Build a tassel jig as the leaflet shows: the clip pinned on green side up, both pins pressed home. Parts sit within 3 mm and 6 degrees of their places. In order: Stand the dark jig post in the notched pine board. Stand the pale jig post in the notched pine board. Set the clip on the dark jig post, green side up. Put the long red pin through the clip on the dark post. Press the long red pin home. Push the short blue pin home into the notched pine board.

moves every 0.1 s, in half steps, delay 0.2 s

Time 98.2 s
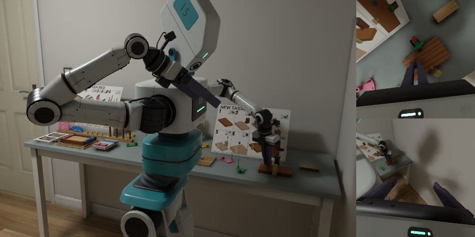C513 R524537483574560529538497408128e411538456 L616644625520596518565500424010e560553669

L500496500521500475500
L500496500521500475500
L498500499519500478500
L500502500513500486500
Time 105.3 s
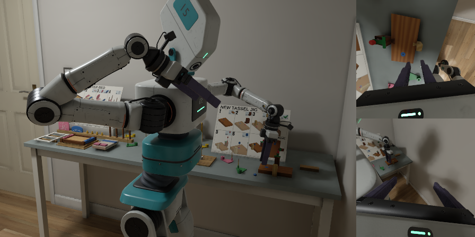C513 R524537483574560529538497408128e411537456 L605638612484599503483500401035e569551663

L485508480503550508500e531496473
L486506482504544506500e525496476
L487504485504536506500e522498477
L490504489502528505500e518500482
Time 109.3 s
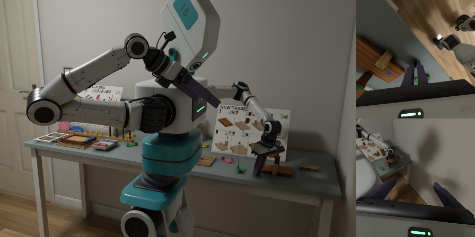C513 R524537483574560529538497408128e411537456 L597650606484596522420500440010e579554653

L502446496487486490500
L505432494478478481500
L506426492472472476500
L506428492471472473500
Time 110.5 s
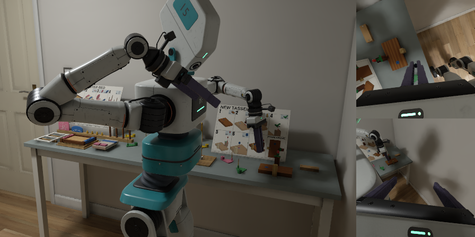C513 R524537483574560529538497408128e411537456 L600620603517598489444500417010e549551675

hold
B496500500
B486500500
B472500500
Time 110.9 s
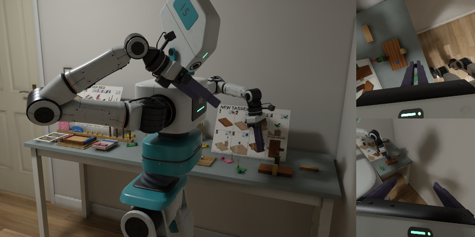C513 R524537483574560529538498408128e411537456 L600619603517598489445500417010e549551675

L495498502 B459500500
B449500500
B443500500
B441500500
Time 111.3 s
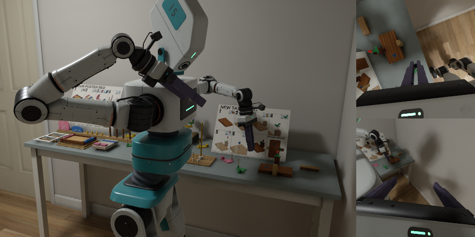C513 R508537488574560529538498408128e395537462 L584620608517598489445500417010e533551680

B444500500
B450500500
B460500499
B473500499
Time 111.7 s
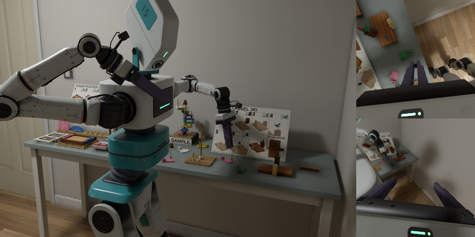C513 R487537496574560529538497408128e377537468 L563619616518598489445500417010e515551687

B488500500
hold
hold
hold
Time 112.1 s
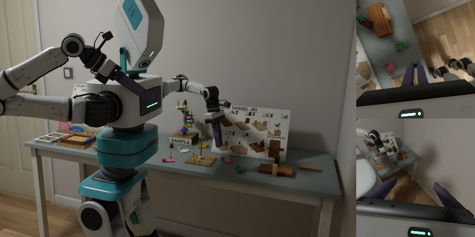C513 R477537499575560529538497408128e364538472 L553619619518598488445500417010e502551691

hold
hold
hold
L525490499495486491500
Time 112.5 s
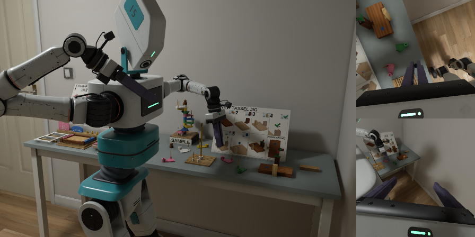C513 R478537499574560529538497408128e365537472 L554619619517598489445500417010e503551691

L547480498489470481500
L563474499488462474500
L569472499490458471500
L572476499490454469500
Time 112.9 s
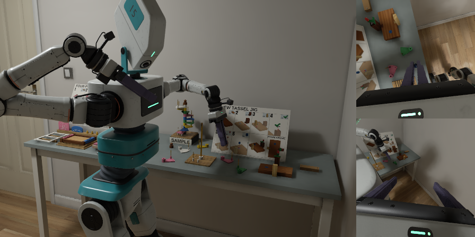C513 R478537499574560529538497408128e365537472 L560617619528595487458500409010e502551691

L570482502493454468500
L568488506496456467500
L565494507498454466500
L565504509503454466500
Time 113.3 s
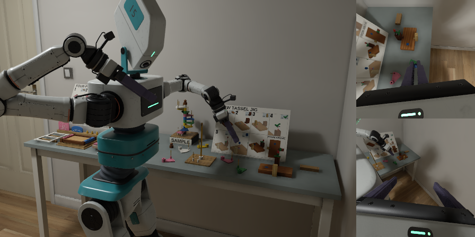C513 R478537499574560529538497408128e365537472 L576612619552585495491500400010e506551689

L563510508505454467500e582506444
L562520509507454468500e587512428
L561528511511454468500e588524418
L559538510513454468500e586532403
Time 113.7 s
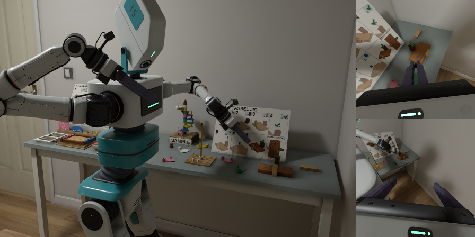C513 R478537499574560529538497408128e365537472 L590613620570569518525500403010e520552681

L557546510516456472500
L555550511517458473500e565538387
L549554510517460477500e553534379
L543552507516464481500e540532379
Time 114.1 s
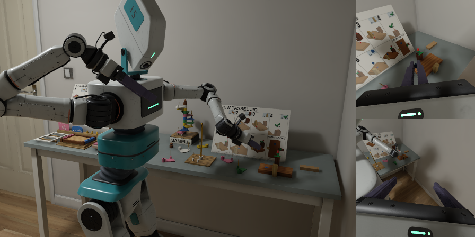C513 R478537499574560529538497408128e365538472 L603622623572549549556501417010e538558660

L537548506514470485500e525530392
L528542507511478490500e511534417
L520538505508484493500
L512530503504490495500
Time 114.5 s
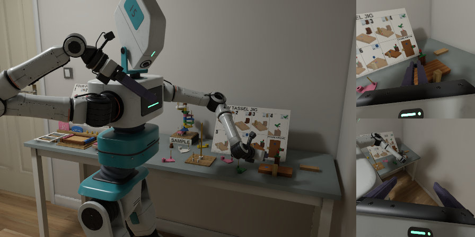C513 R478537499574560529538497408128e365537472 L612633624562531572576500434010e548566634

L505522503
L502512501500498500500
hold
hold
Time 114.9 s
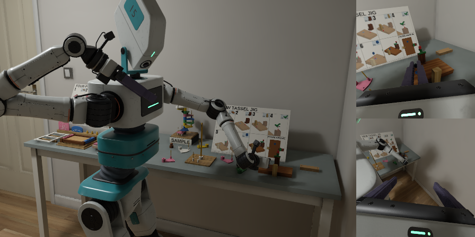C513 R478537499574560529538497408128e365537472 L615639625558527577580500440010e547573624

hold
L501500503
hold
hold
hold
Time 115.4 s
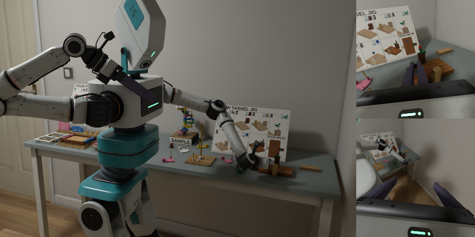C513 R478537499574560529538498408128e365537472 L615639625558527577580500440010e547573624

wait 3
L503500499
hold
L500502500
hold
hold
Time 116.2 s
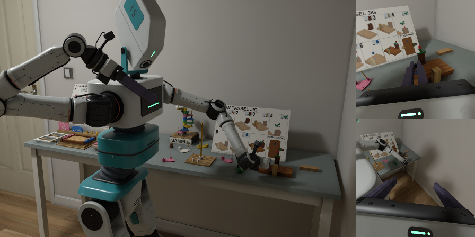C513 R478537499574560529538497408128e365537472 L615639625558527577580500440010e547573623

L501508498
L501516498
L499516497
L499510497
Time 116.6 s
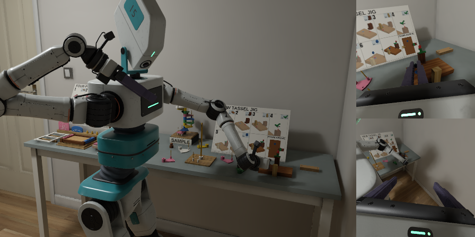C513 R478537499574560529538497408128e365537472 L615640625558527577580500440010e547575623

L501506498
hold
L500500500
hold
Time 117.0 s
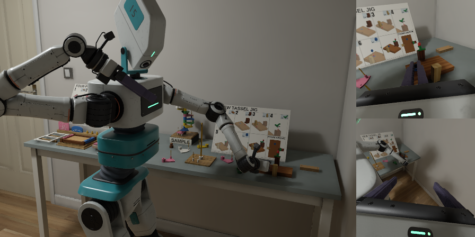C513 R478537499574560529538497408128e365537472 L615642624558527577580500440010e546576622

hold
hold
L499500502
hold
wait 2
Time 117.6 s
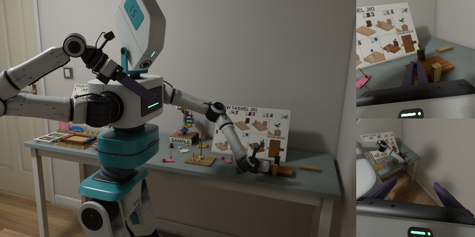C513 R478537499574560529538498408128e365537472 L615642624558527577580500440010e546576622

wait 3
L498502499
hold
L500502500
L502502501
L500504500
hold
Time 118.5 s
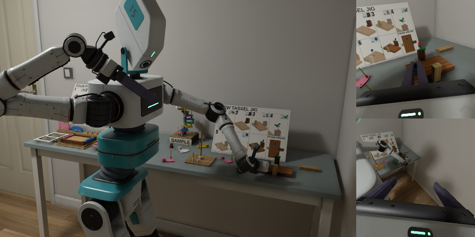C513 R478537499574560529538497408128e365537472 L615643624558527577580500440010e546576622

L500504500
hold
L500504500
L500506500
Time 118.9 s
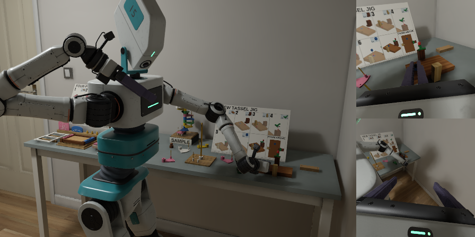C513 R478537499574560529538498408128e365537472 L615643624558527577580500440010e546576622

hold
L500508500
hold
L500510500
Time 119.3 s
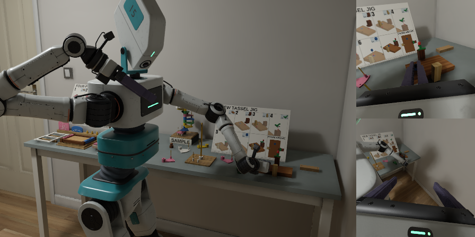C513 R477537499574560529538497408128e365537472 L615643624558526577580500440010e546577621

hold
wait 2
L500512500
L500514500496502503500
L500514500496502505500
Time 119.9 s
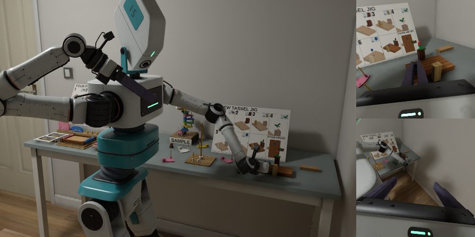C513 R477537499574560529538497408128e365537472 L615643624558526577580500440010e546577621

L500514500
L500516500
L500518500496500505500
L500520500
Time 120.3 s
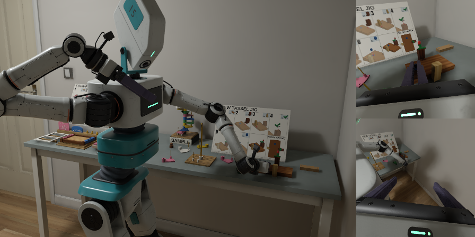C513 R477537499574560529538497408128e365537472 L615644624558527577580500440010e546577621

L500522500
L500522500496502505500
hold
hold
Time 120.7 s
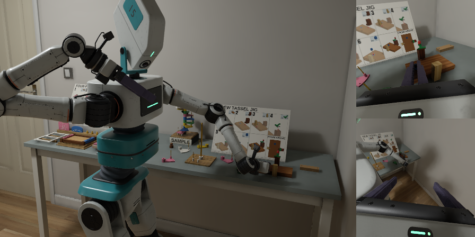C513 R477537499575560529538497408128e365537472 L615644624558527577580500440010e546577621

hold
L500524500495502506500
L500526500
L500528500494502508500
L500530500
L500532500492502507500
L500534500
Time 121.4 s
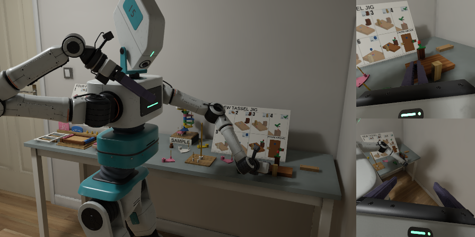C513 R477537499575560529538497408128e365537472 L615644624558528577580500440010e546577621

L500532500
L500532500494502508500
L500534500
L500536500
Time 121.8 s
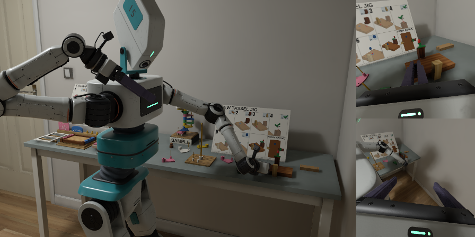C513 R477537499575560529538497408128e365537472 L615645625558528576580500440010e546578621

hold
hold
L500528500495502506500
L500520500496502505500
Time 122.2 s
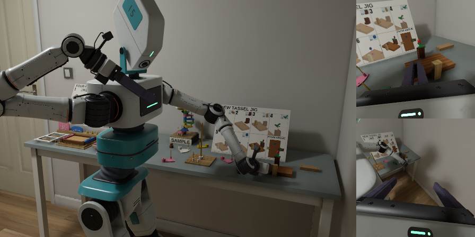C513 R477537498575560529538497408128e365537472 L615645625558528577580500440010e546578621

L500512500497500501500
L500506500500500500513
L500504500500500500500
hold
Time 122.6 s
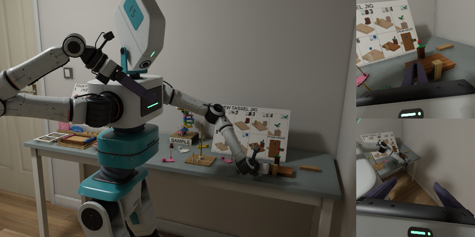C513 R477537499574560529538497408128e365538472 L615645625558527577580500440010e546578621

hold
L498500499
L495484496
L495462491497500501500
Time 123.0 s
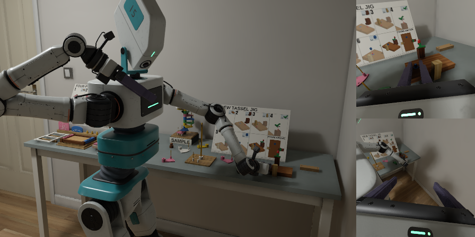C513 R478537499574560529538498408128e365537472 L615645624558527577580500440023e546578621

L500440482489502508500
L505428471478506518500
L508430464470508526500
L509442462467508527540
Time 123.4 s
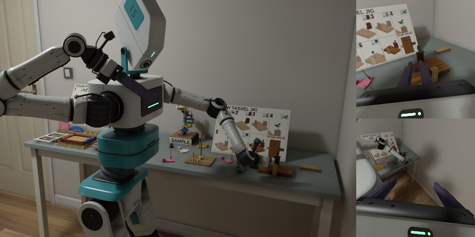C513 R478537499574560529538498408128e365537472 L614636621558534574579500438023e547571625

L510456465471508524540
L507468470477508520540
L505478480484506515540
L503486488489502508540
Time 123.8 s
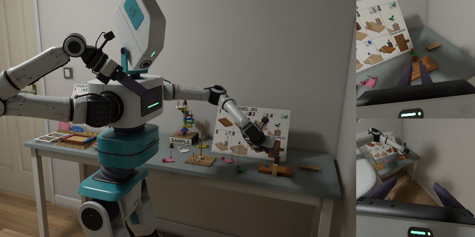C513 R478537499574560529538498408128e365537472 L616624613553560560575500433023e548558635

L501494494496500505540
L501500498499500502540
L501502498500500500540
L500500500501500498540
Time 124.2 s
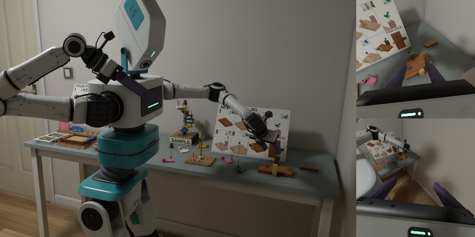C513 R478537499574560529538498408128e365537472 L617621611550567554573500432063e548554637

L500500500501500498540
L500500500500500500531
Le501494498
hold
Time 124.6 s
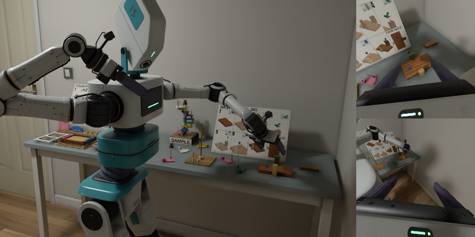C513 R478537499574560529538497408128e365537472 L617621611551567555573500432103e548554637

hold
hold
hold
hold
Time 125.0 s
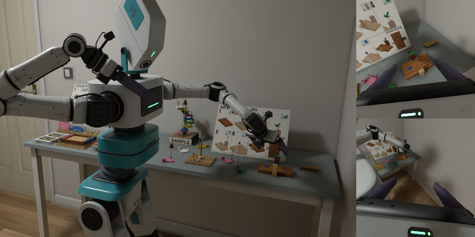C513 R478537499574560529538498408128e365537472 L617621611551567554573500432128e548554637

hold
hold
hold
hold
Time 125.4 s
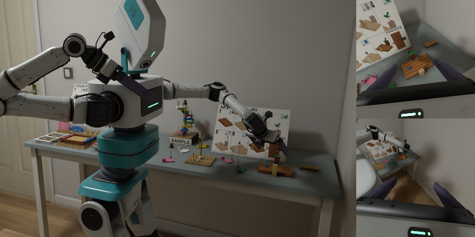C513 R478537499574560529538497408128e365537472 L617621611551567554573500432128e548554637

hold
hold
hold
hold
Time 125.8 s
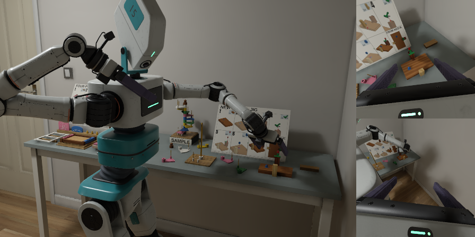C513 R478537499574560529538497408128e365537472 L617621611551567554573500432128e548554637

done
